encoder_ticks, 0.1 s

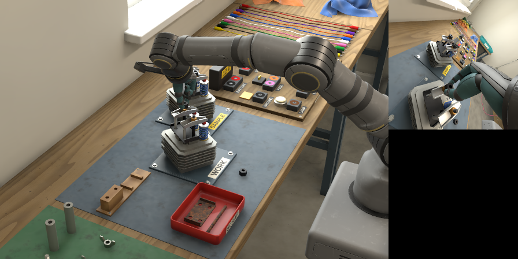R joints -32 44 -36 66 -12 80 99, 561 -5 158, 1 1 -100, -4 -100 -1, 5, tips 12 27 104, 13 51 105, 5 38 53. Torso joints 498. Base. Camera 9 1082 887, 36 -75 -55, -90 -44 2
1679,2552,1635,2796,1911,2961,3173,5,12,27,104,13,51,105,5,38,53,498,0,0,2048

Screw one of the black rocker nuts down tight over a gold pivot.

1706,2603,1633,2711,1943,3049,3225,0,15,43,99,16,35,99,5,37,53,498,0,0,2048
